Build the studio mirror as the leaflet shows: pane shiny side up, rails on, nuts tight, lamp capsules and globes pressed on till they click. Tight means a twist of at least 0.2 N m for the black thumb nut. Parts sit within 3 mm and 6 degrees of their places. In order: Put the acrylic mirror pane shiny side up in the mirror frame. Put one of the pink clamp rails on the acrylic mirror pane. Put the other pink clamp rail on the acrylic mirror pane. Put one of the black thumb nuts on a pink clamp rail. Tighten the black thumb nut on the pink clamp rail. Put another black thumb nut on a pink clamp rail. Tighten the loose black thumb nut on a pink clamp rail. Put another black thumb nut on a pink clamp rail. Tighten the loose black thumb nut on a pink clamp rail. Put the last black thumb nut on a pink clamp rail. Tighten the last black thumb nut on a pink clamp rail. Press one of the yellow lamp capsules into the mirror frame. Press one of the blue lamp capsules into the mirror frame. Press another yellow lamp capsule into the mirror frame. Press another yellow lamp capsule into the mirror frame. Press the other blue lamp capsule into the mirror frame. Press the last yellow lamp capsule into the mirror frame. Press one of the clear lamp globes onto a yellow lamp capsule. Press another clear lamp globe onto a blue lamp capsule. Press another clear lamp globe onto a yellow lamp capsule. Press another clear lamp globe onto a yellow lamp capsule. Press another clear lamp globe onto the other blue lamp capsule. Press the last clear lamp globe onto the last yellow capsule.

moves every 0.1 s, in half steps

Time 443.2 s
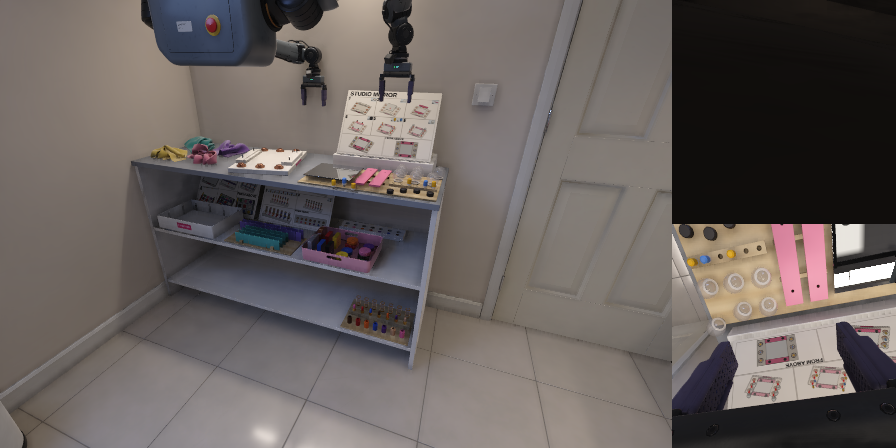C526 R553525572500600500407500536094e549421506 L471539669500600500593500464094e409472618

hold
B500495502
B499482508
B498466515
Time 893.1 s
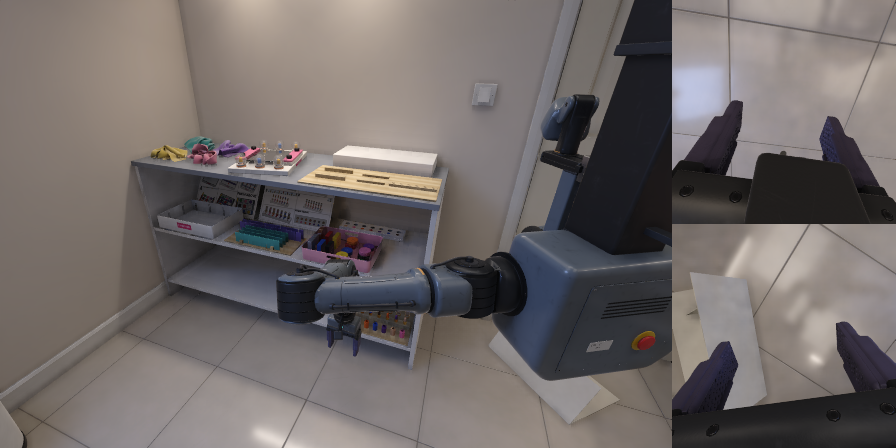C526 R680698472512594468407500463094e730595475 L505703440500600500592500461076e480602379

R500538500e500538500 L500538500e500538500
R500536500e500538500 L500536500e500538500
R500536500e500538500 L500536500e500538500
R500536500e500538500 L500536500e500538500
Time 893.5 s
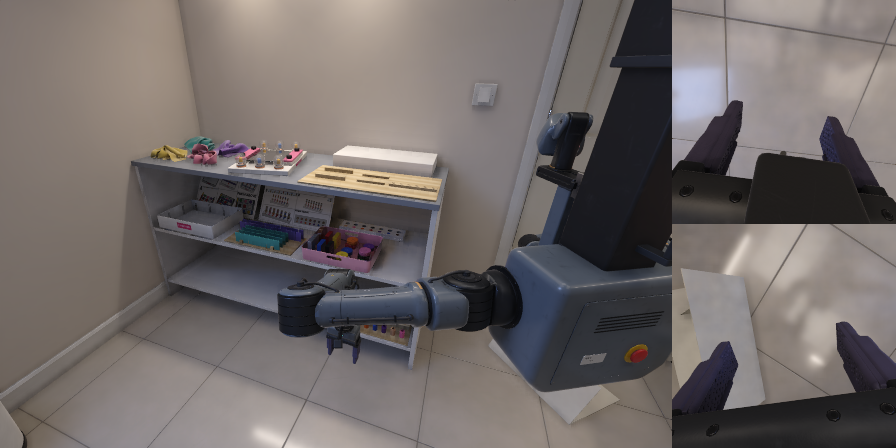C526 R680708472512594468407500463094e730603475 L505712440500600500592500460076e480611379

R500538500e500538500 L500538500e500538500
R500540500e500538500 L500540500e500538500
R500538500e500538500 L500538500e500538500
R500536500e500538500 L500538500e500538500
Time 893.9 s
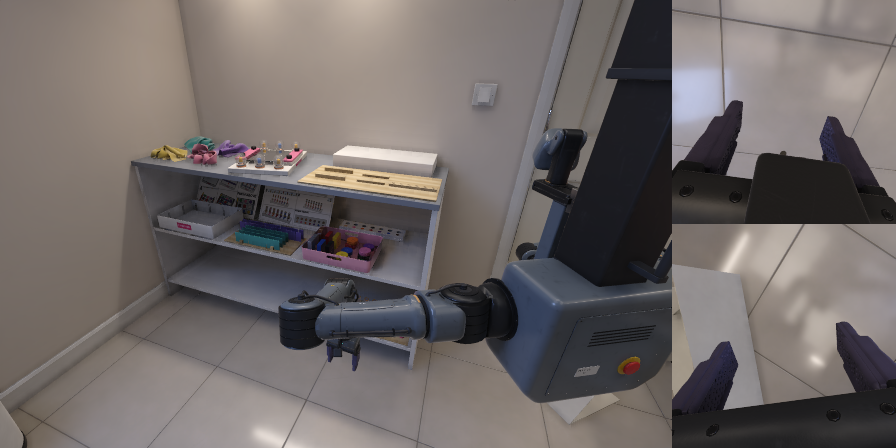C526 R680716472512594468407500463094e730611475 L505721440500600500592500460076e480619379

R500536500e500538500 L500536500e500538500
R500534500e501536498 L500532500e500538497
R500526500e502530497 L500526500e501536496
R500516500e501520498 L500518500e500524497
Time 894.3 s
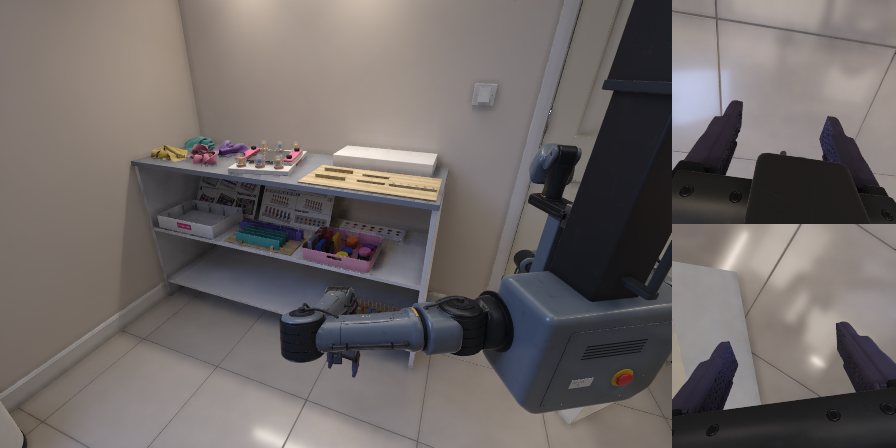C526 R680723472512594468407500463094e730619475 L505728440500600500592500461076e480627379

hold
R500502500
hold
hold
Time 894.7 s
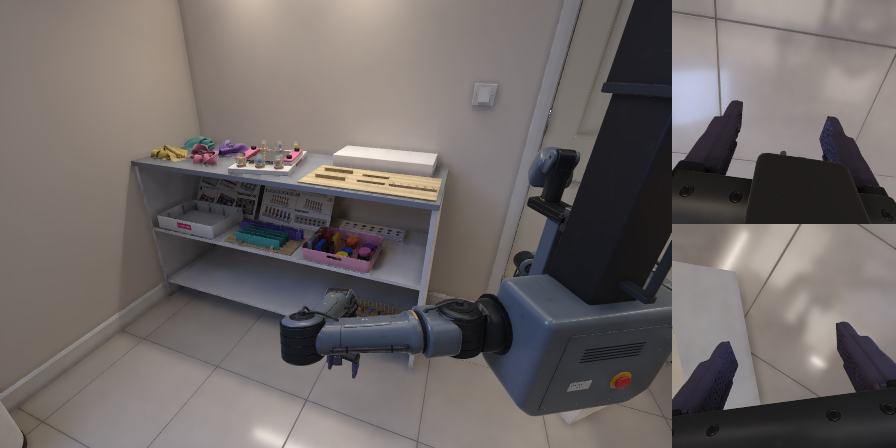C526 R680724472512594468407500463094e730620475 L505728440500600500592500461076e480628379

hold
R505504503501494498460
R510506507503486500460
R518506510503476500460
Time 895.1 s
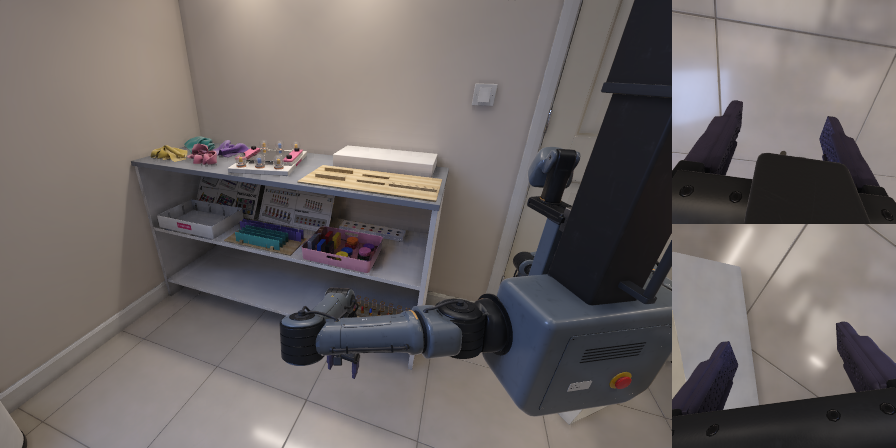C526 R681725473514594470409500459094e730620475 L505728440500600500592500461076e480628379

R524508514504468498500
R527510517507466497460
R526510516507464497500
R526510516507464497500
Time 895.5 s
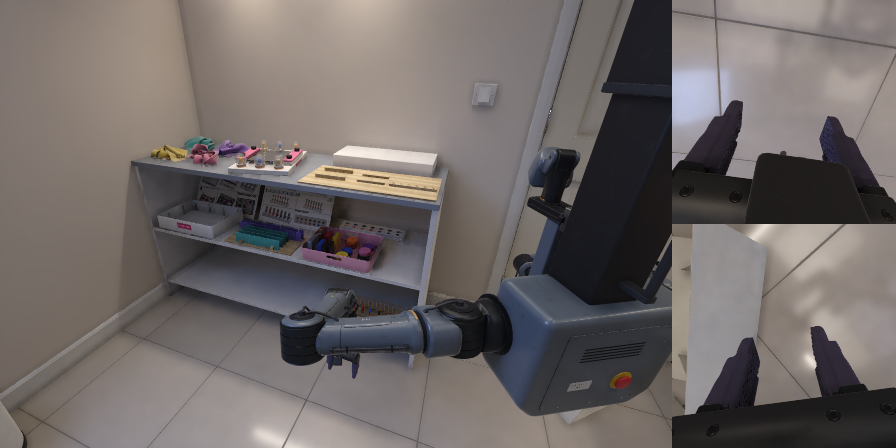C526 R687727477523595480425504434050e729619476 L505728440500600500592500461076e480628379

R527510517508464499500
R527510517507464500500e505488496
R527510517507462500500e506492495
R526510518507462500500e510498492
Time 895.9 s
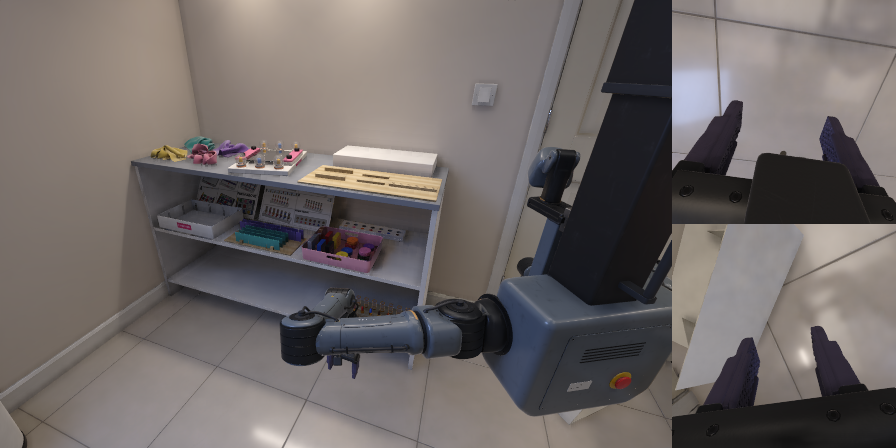C526 R693729481527596492446509416050e730618475 L505729440500600500592500460076e480628379

R525510517506464502500
R525508517506464502500
R525510517506464502500
R525510517508464503500e533514477
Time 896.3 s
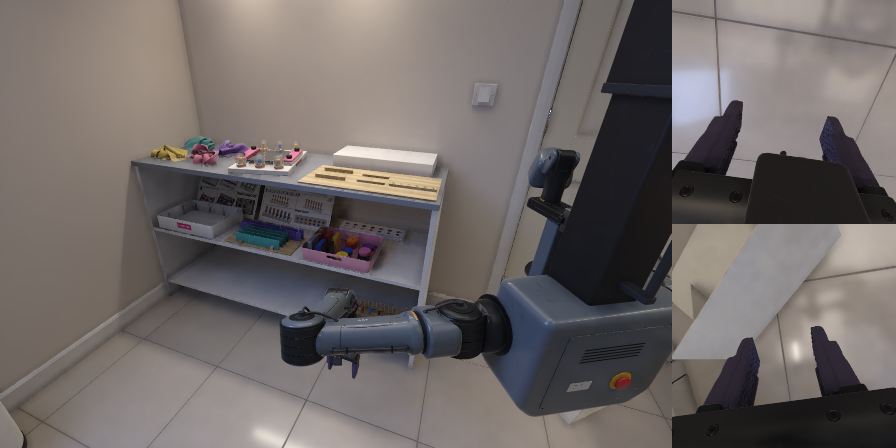C526 R699731485527596504471512405050e735618472 L505728440500600500592500461076e480629378

R523510516508464503500e545522468
R523510516508464503500e552532461
R523510516505464503500e555534453
R523510516505464503500e557534447
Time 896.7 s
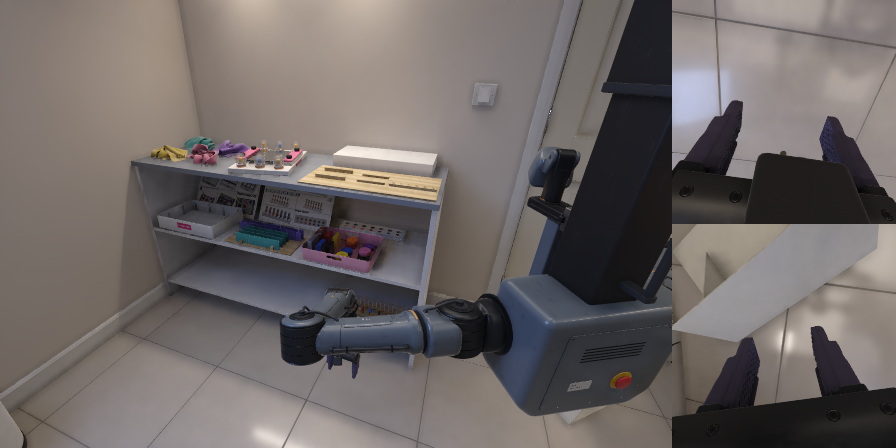C526 R704733488521597515498516401050e746624463 L505729440500600500592500461076e480628379

R521510515507464505500e557532440
R521508515507464505500e550522440
R523510516507464505500e543510442
R520510517505464506500e536502445
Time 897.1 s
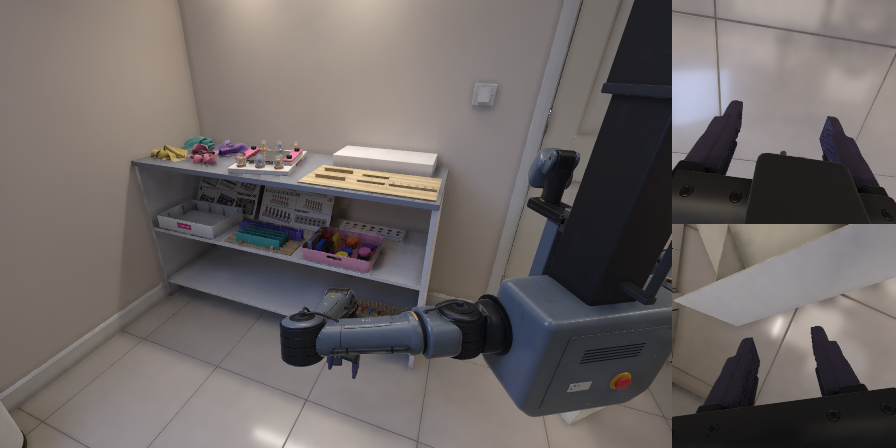C526 R709735492513596524524521405050e757629451 L505728440500600500592500461076e480629378

R518510515504462505500e536506445
R520510514504462505500e530512443
R522510513503464507500
R521508515504464508500
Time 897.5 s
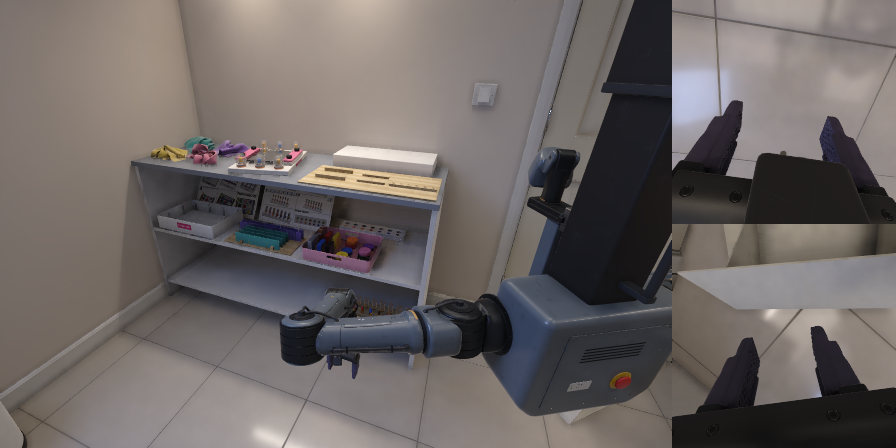C526 R713737495501596528548524416050e763630440 L505729440500600500592500461076e480628379

R520508514504464508500
R521510512503464507500
R521510512501464508500
R518510513501464508500
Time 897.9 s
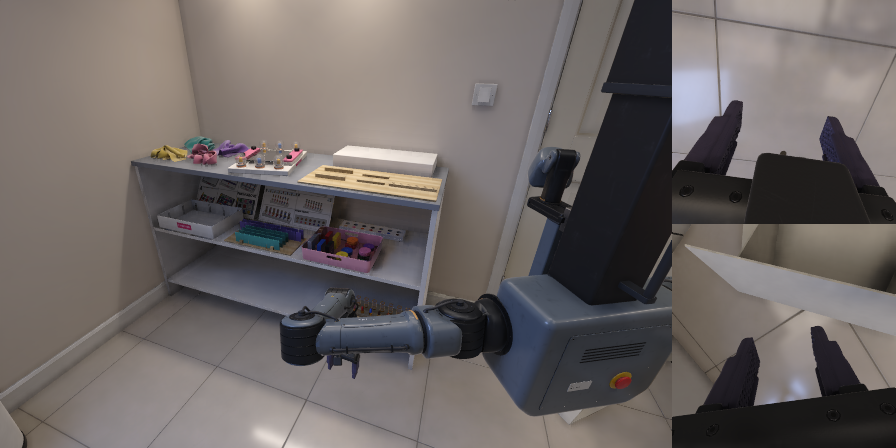C526 R718739498487595528568529432050e766630432 L505728440500600500592500460076e480628379

R521508512501464506500
R521508512500464507500
R519508511500464507500
R519508511500466507500
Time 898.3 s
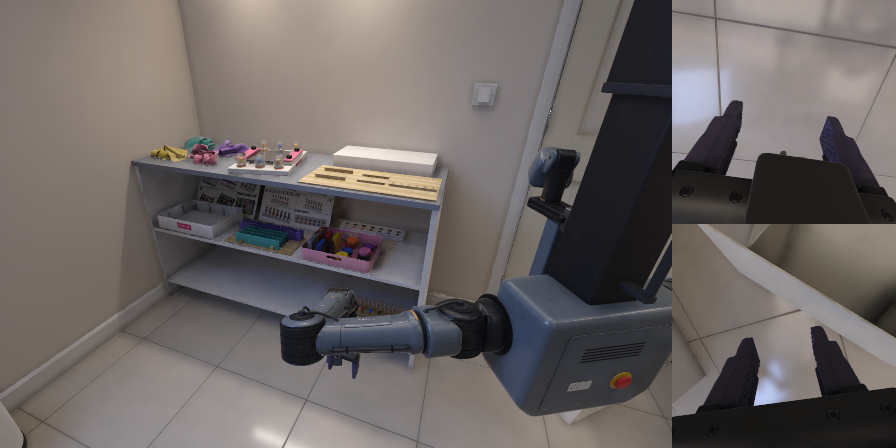C526 R722741501475594523582533454050e767630431 L505728440500600500592500461076e480628379

R520510509500466507500
R522510511498464506500
R522510511498464506500
R522508511497466508500
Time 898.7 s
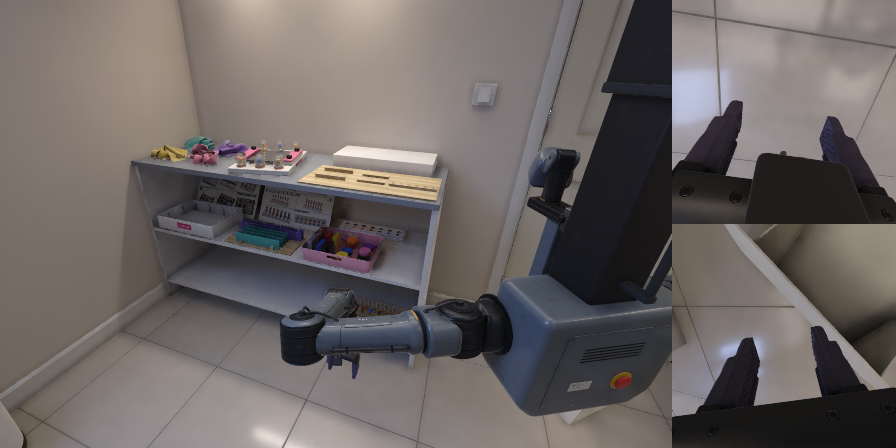C526 R727744503465593514590537477050e765631435 L505728440500600500592500461076e480628379

R523510509495466507500
R521510508497464505500
R520510509497464505500
R519510508495466507500
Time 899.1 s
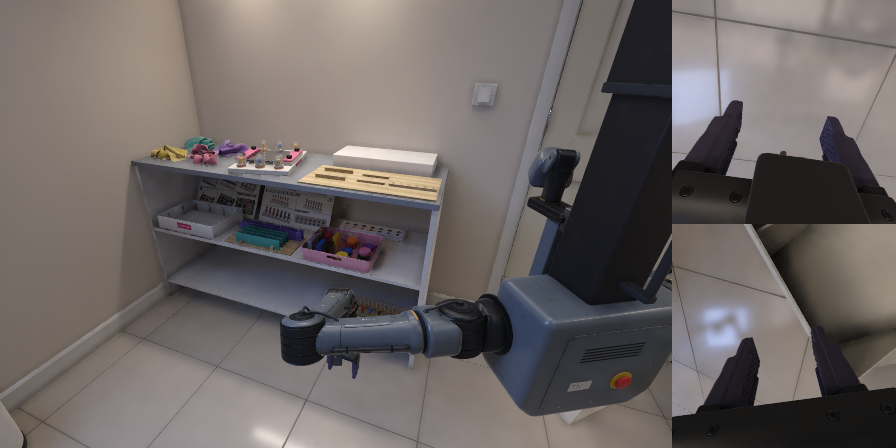C526 R731745505460591503591540497050e761633444 L505729440500600500592500460076e480628379

R517514507497466508500
R512522501497466508500e468526546
R504526498497468508500
R498526496499472509500
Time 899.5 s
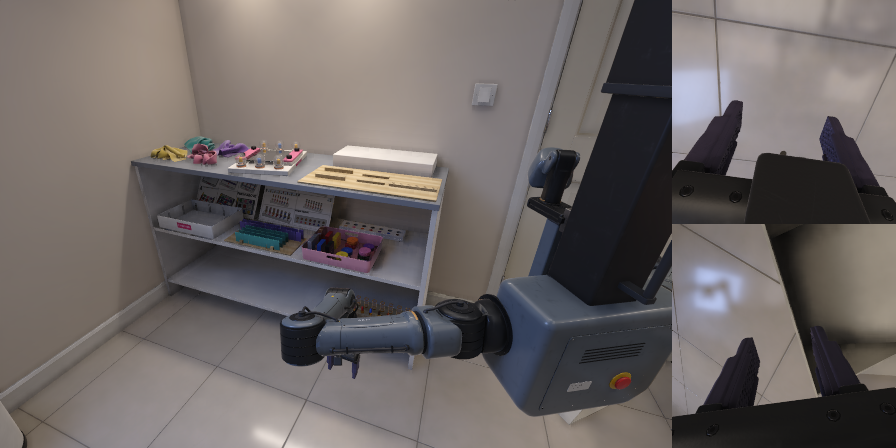C526 R733750505454588488585547522050e753637454 L505729440500600500592500460076e480629379

R497520498500476507500
R500516497498484503500
R501510498499492502500
R501504498499496502500
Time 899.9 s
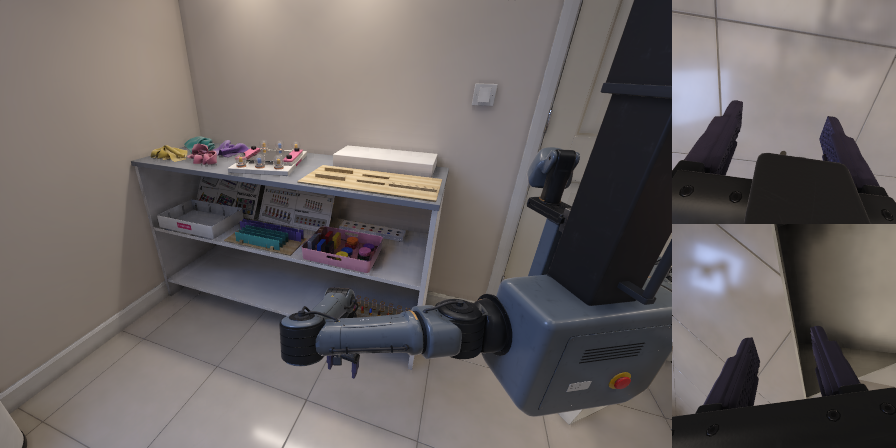C526 R733753505453587483581550530050e748640459 L505728440500600500592500461076e480629378

hold
hold
hold
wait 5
R498518496
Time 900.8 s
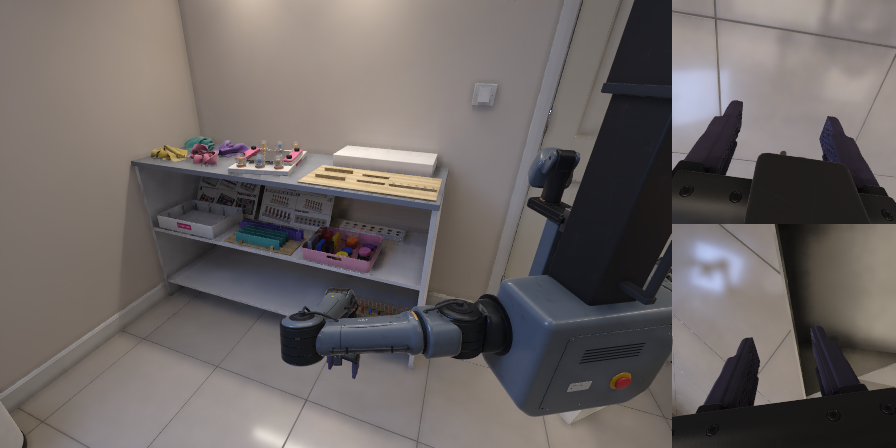C526 R733753505453586482581550530050e748641460 L505729440500600500592500461076e480629379

R493536493
R485546490
R481550489
R480550491
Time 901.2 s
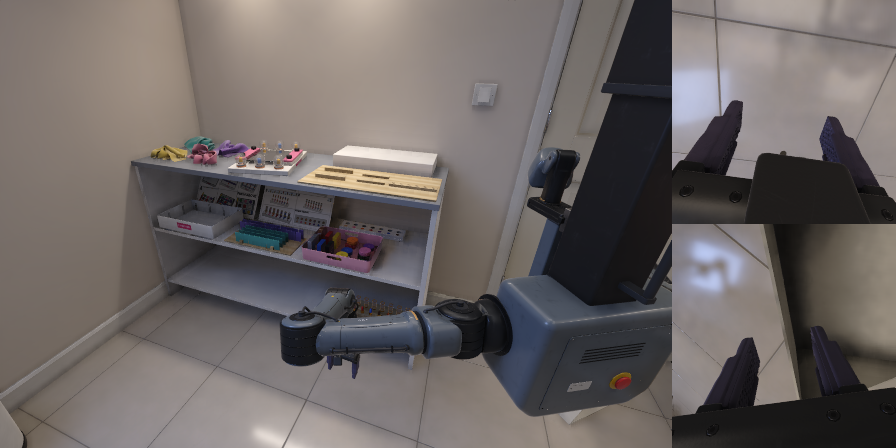C526 R731763503453586482581550530050e745647461 L505728440500600500592500461076e480629379

R479544492
R479540492
R479538492
R485532494
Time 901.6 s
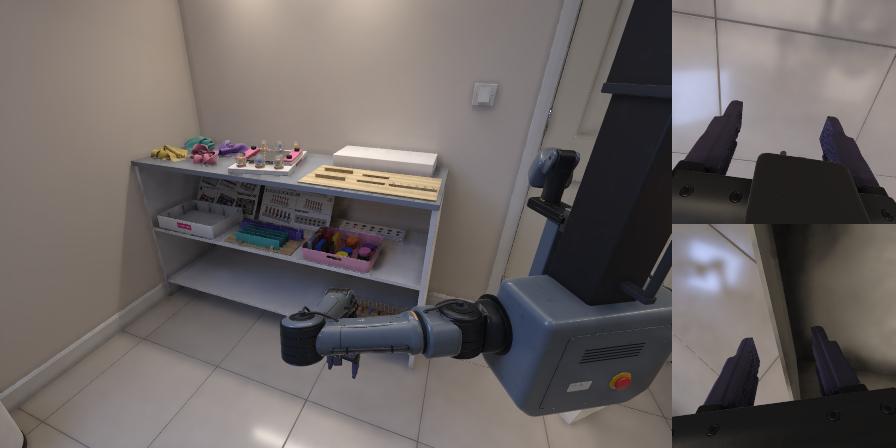C526 R726771501453586482581550530050e742653461 L505728440500600500592500461076e480629379

R489522495
R494512498
hold
hold
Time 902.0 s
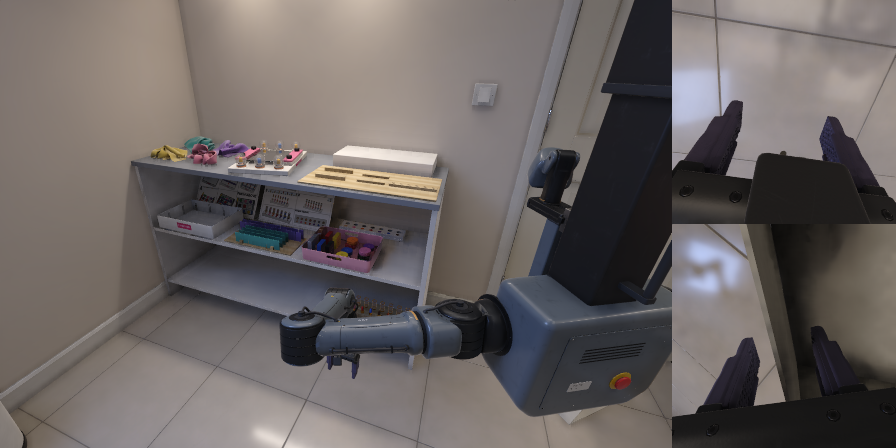C526 R724775500453586482581550530050e740655461 L505728440500600500592500460076e480629379

R502498501501500498460
R500500500500500500460
R498500499500500500460
hold
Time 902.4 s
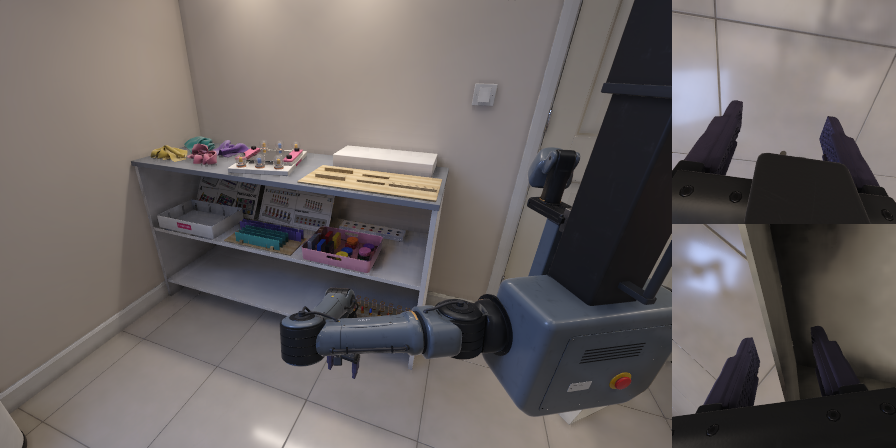C526 R724775500453587482581550530050e741655461 L505729440500600500592500461076e480629379

hold
R503500500500500500460
hold
R500500500
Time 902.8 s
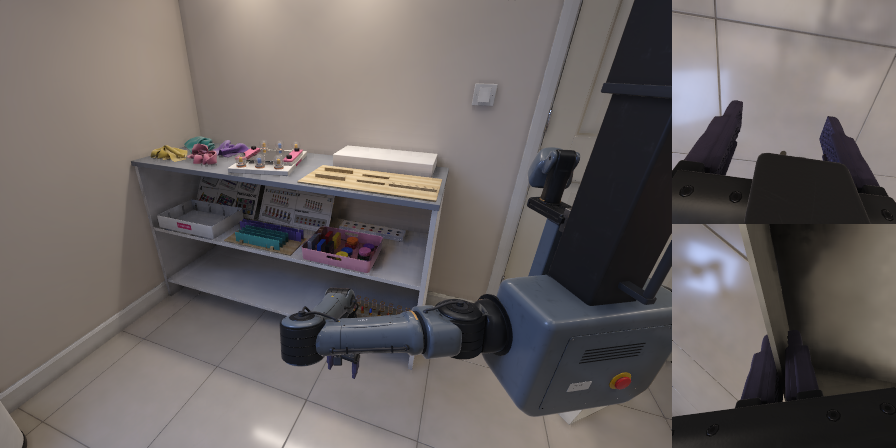C526 R724775500453587482581550531010e741655461 L505728440500600500592500461076e480629379

hold
hold
hold
hold
R500498500
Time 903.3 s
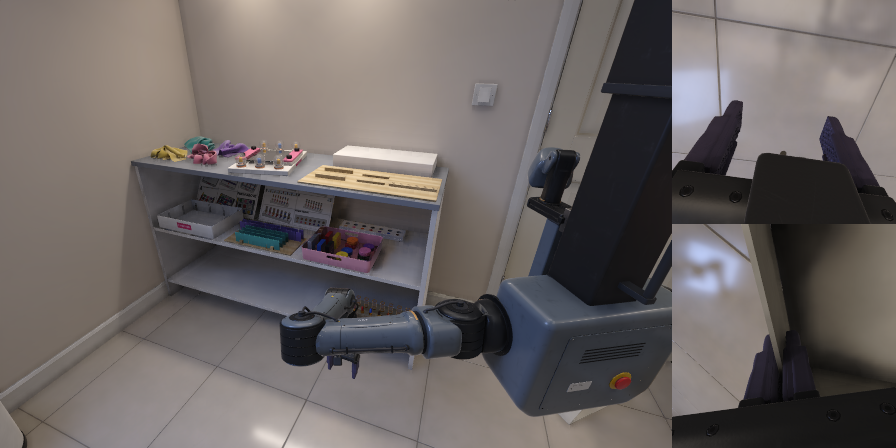C526 R724775500453587482581550531007e741655461 L505729440500600500592500461076e480629378

R495486497
R489470492
R486460492
R487456491
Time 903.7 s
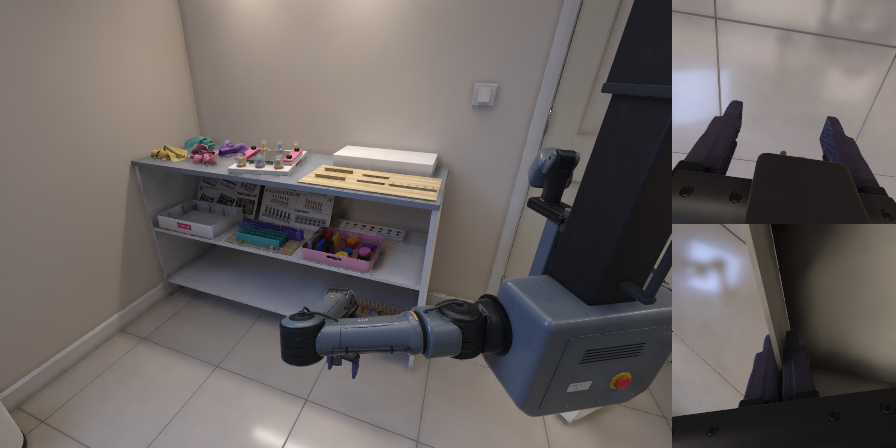C526 R722770499454587482581550531007e745650459 L505728440500600500592500461076e480629378

R484450488
R480444483
R478440482
R478440482
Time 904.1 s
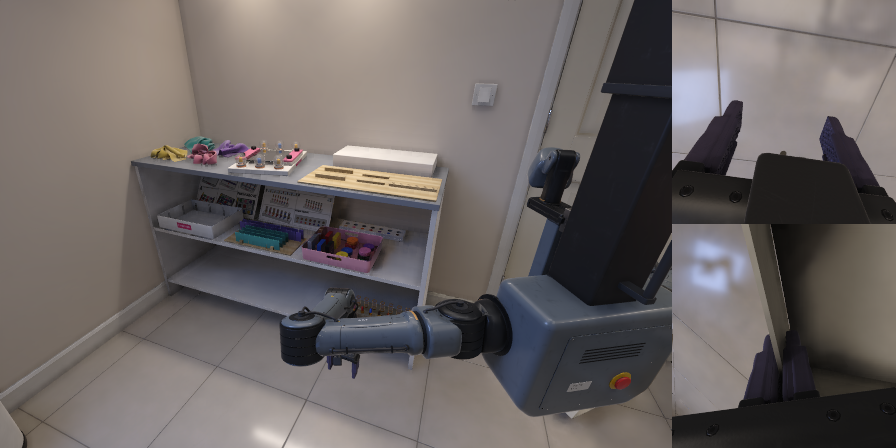C526 R717756495454587483581549531007e753641454 L505728440500600500592500461076e480629378

R477440484
R479444485
R484458488
R490472493
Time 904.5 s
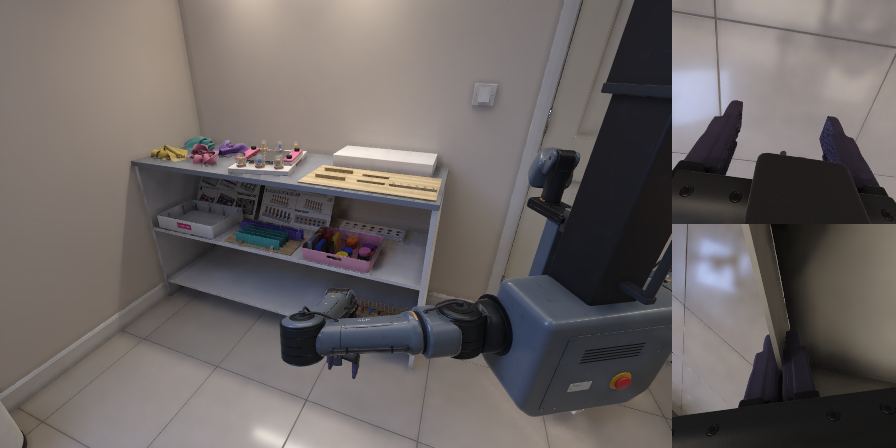C526 R713746492454587483581550531007e758636448 L505729440500600500592500461076e480629378

R495486497
hold
hold
R502498501
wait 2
R500498503
L500500500
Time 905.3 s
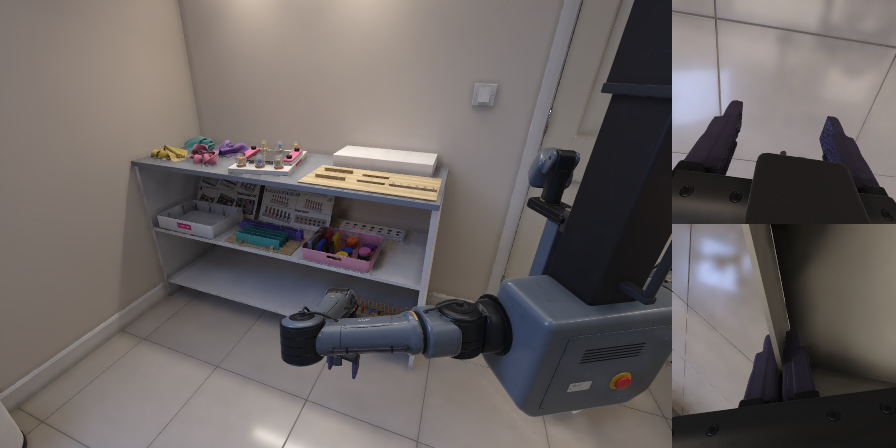C526 R713745491453587482581550531007e759635447 L505728440500600500592500461076e480629379

hold
hold
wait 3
R499496502500506500500
R498492503500516500500
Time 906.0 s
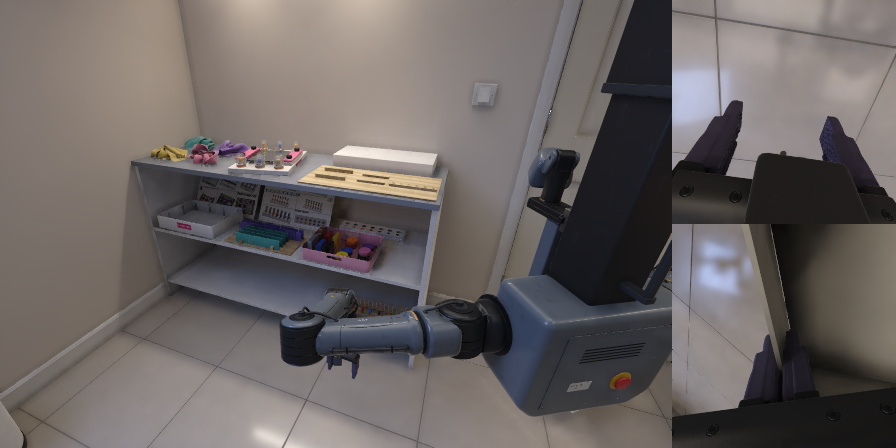C526 R712744492452587484582550528007e759635447 L505728440500600500592500461076e480629378

R498488503500524500500
R498486503500530500500
R497486505500534500500
R497484505500536500500
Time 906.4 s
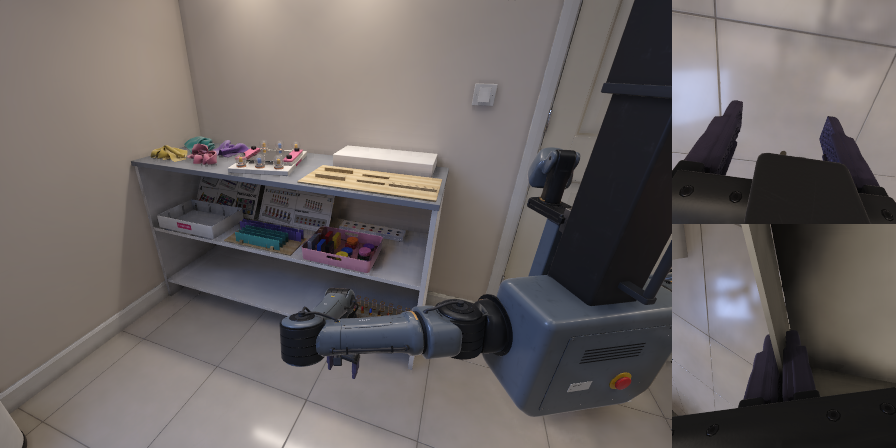C526 R712742493450587496586550507007e763634440 L505729440500600500592500461076e480629378

R495482507500536500500
R497484505500536500500
R497484505500536500500
R497484505500536500500
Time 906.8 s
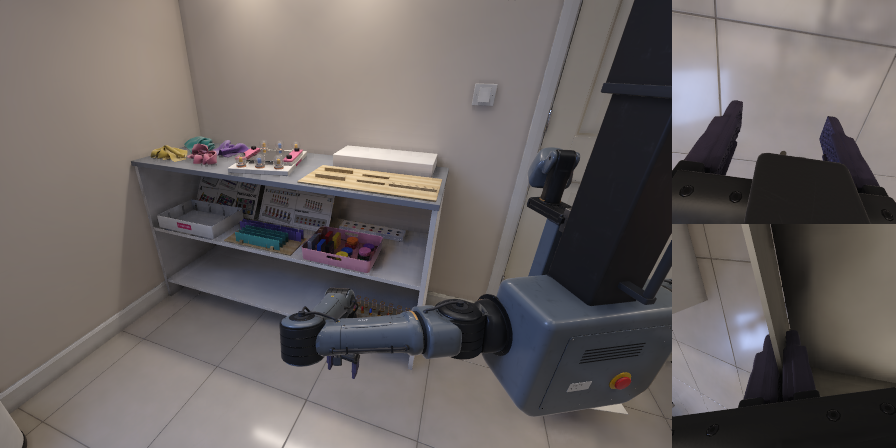C526 R711738494451587510585550482007e767632431 L505728440500600500592500461076e480629378

R498484506500536500500
R498484506500536500500
R498484506500534500500
R499484504500534500500
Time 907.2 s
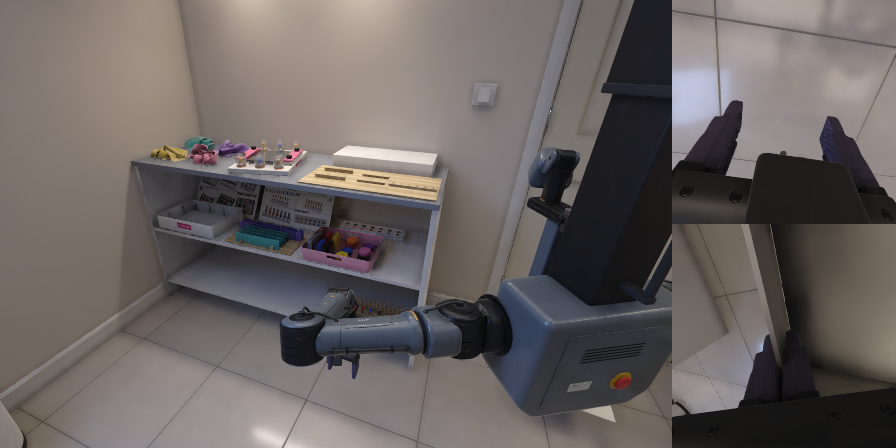C526 R710735495456587523576550459007e769631425 L505728440500600500592500461076e480629378

R499484504500536500500
R498484503500536500500
R498484503500536500500
R499484504500536500500
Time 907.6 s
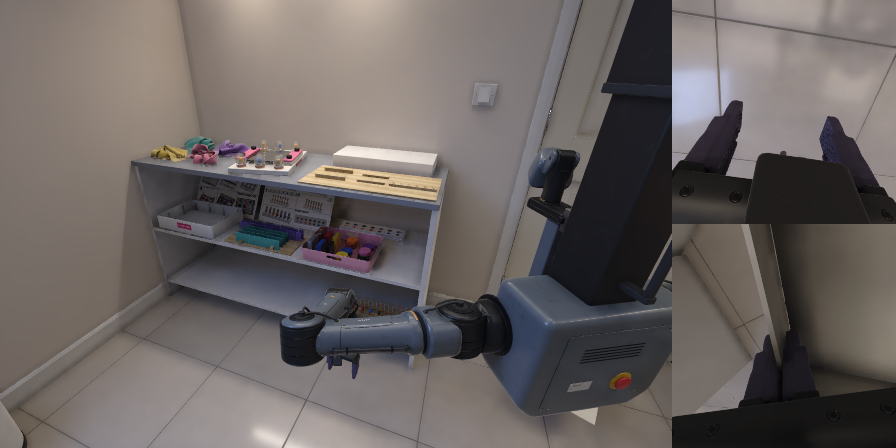C526 R710732496464586535562550439007e770630420 L505728440500600500592500461076e480629378

R499484504500536500500
R499484504500534500500
R500484503498534499500
R500484503498536499500
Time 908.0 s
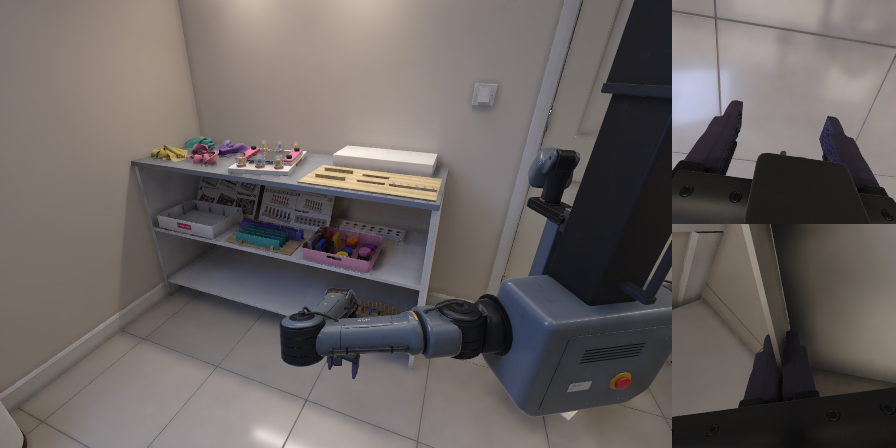C526 R710729497476587543543550424007e770629419 L505728440500600500592500461076e480629378

R499484504500536500500
R498484503500536500500
R499484502500536500500
R500484503500536500500
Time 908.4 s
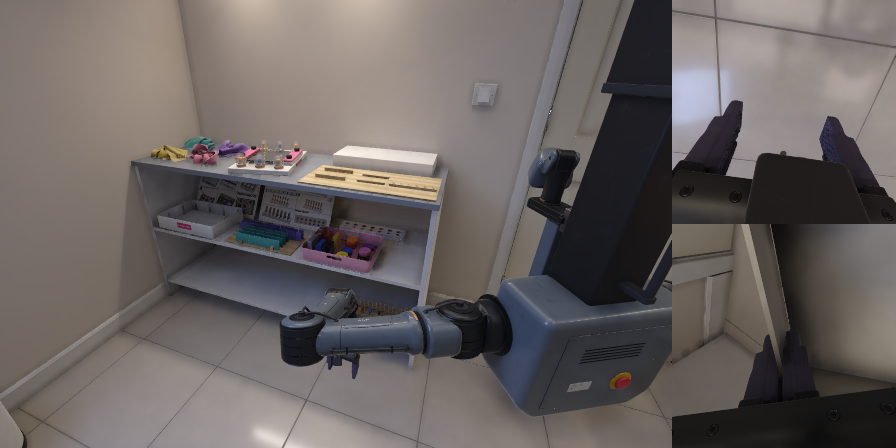C526 R710725497489587549519550416007e770629420 L505728440500600500592500461076e480629378

R502484501499534502500
R502484501500534500500
R502486501500530500500
R500488503500524500500
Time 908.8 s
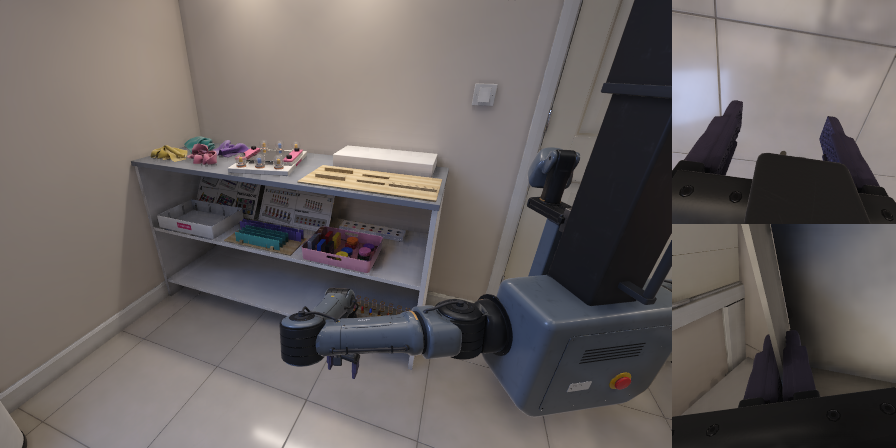C526 R710722497501586550497550414007e769630425 L505728440500600500592500460076e480629378

R500492500500518500500
R500494500500510500500
R500496500500504500500
hold
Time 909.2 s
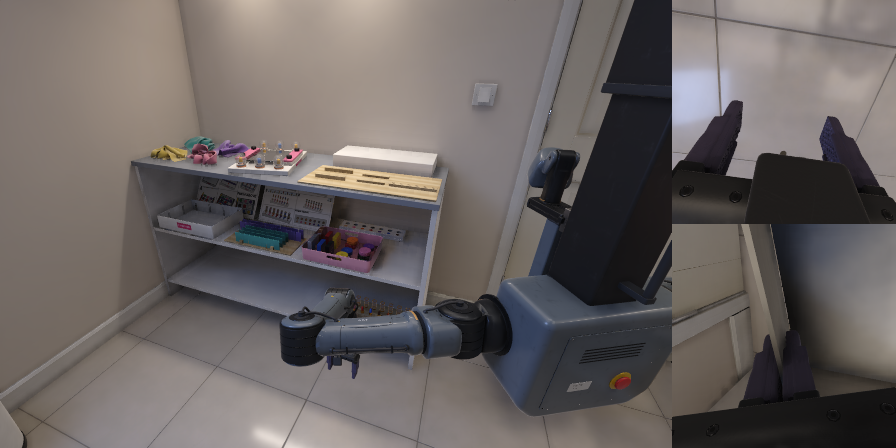C526 R710721497505586550492551414007e768631428 L505728440500600500592500460076e480629378

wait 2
L500498500
R500494500497502500500e498490506 L500494500e500492500
R500486500e498482506 L500488500e499486502
R502478501500500500500e499476502 L500482503e499480502
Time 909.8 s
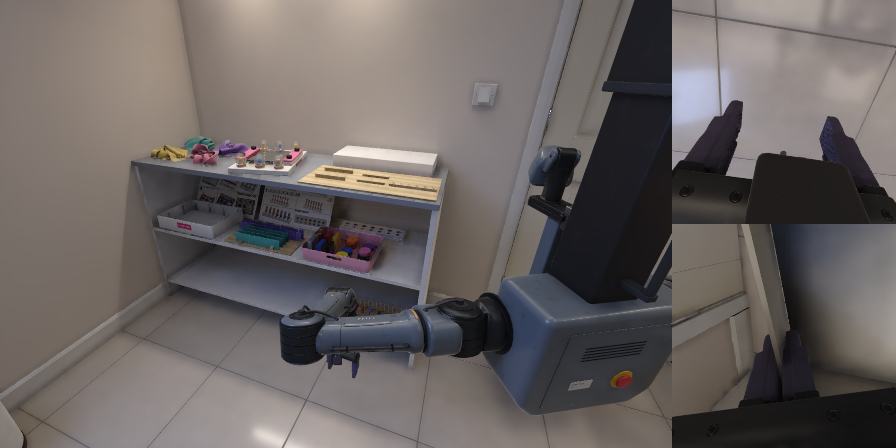C526 R710720497505587550491550414007e768629429 L505727440500600500592500461076e480627378

R500474500e501472498 L500474503e500474500
R500466500e500468500 L500468500e500468500
R500462500e500462500 L501462498e500462500
R500456500e500458500 L500456500e500458500
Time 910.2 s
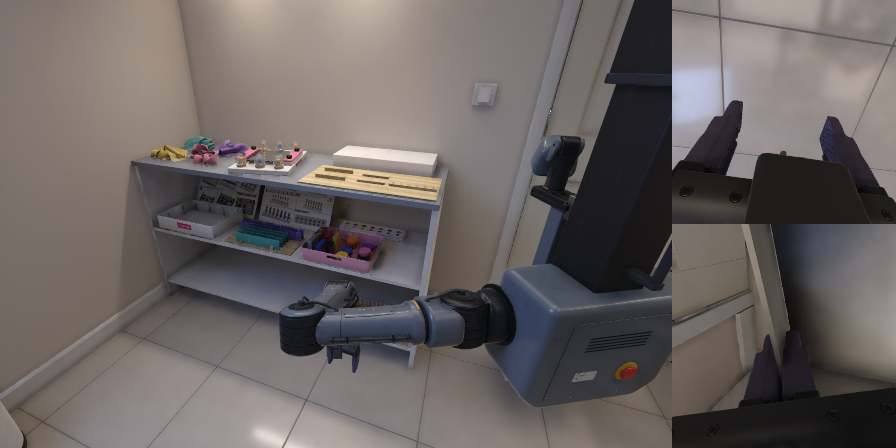C526 R710713497505587550491550414007e768622428 L505720440500600500592500460076e480620378

R500450500e501456498 L499452502e501456498
R500448500e501456498 L500450503e500456497
R500452500e501456498 L502452501e501458498
R500454500e500458500 L500456500e501458498
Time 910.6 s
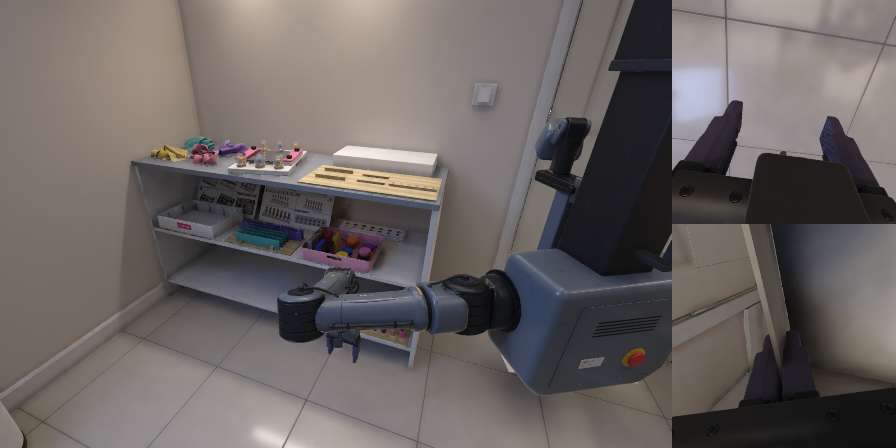C526 R710702497505587550491550414007e768612428 L505709440500600500592500460076e480610378

R501456498e500458500 L500460500e500458500
R501458498e500458500 L500460500e500458500
R502458501e500458500 L502458501e500458500
R502458501e500458500 L500458500e500458500
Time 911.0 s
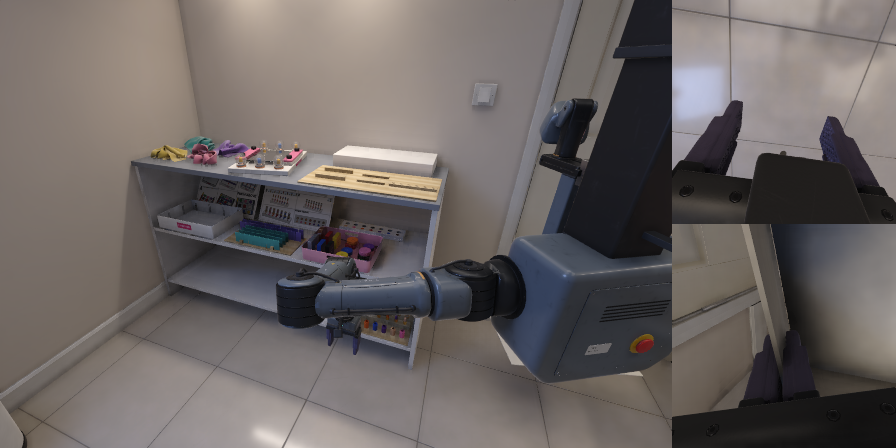C526 R710694497505587550491550414007e768603428 L505701440500600500592500461076e480601378

R500456500e500458500 L500458500e500458500
R500458500e499458502 L500460500e500458500
R500456500e500458500 L500458500e500458500
R500458500e500458500 L500460500e500458500
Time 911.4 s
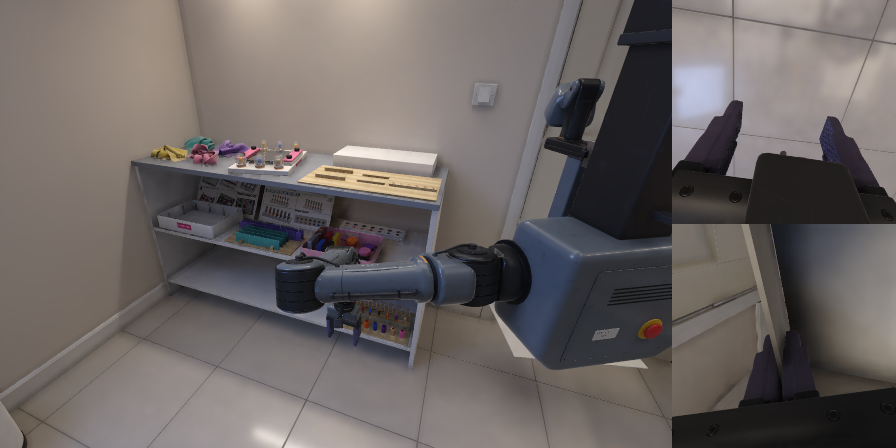C526 R710683497505587550491550414007e768593428 L505690440500600500592500461076e480592378

R500456500e500458500 L502458501e500458500
R500456500e500458500 L502458501e500460500
R500460500e500460500 L502460501e500460500
R500460500e500460500 L500462500e500460500
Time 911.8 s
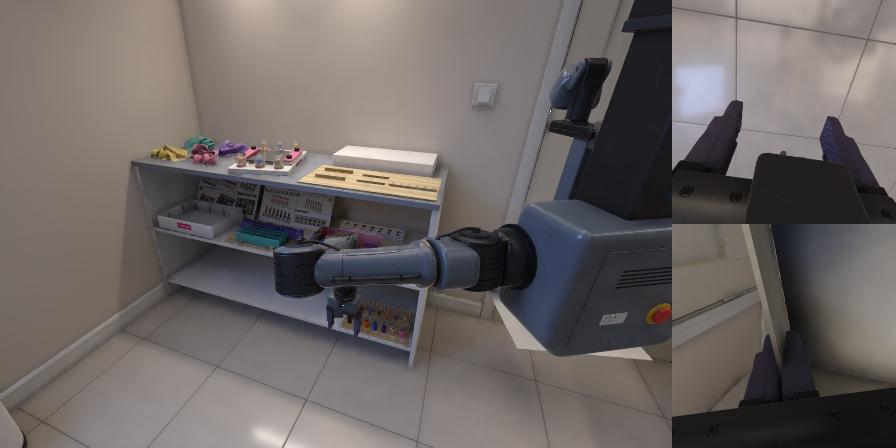C526 R710674497505586550491550414007e768584428 L505681440500600500592500460076e480583378

R500460500e499460502 L500462500e500460500
R500460500e500460500 L500462500e500460500
R500458500e500460500 L500458500e500458500
R502458501e500458500 L500458500e500458500
